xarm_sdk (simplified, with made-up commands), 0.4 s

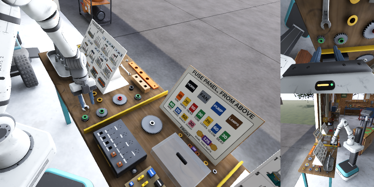R 382 -146 91, -22 -25 -94, 76 -65 -1, 39. Base. Camera -120 -456 774, 70 8 -71, 24 -96 13
arm.set_servo_cartesian([382.3, -146.0, 91.0, -179.6, 19.6, 49.6])
arm.set_gripper_position(304)
base.move(0.0, 0.0, 0.0)

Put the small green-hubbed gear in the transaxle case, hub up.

arm.set_servo_cartesian([349.8, -143.1, 59.1, -179.5, 24.6, 34.1])
base.move(0.2, 0.0, 0.0)
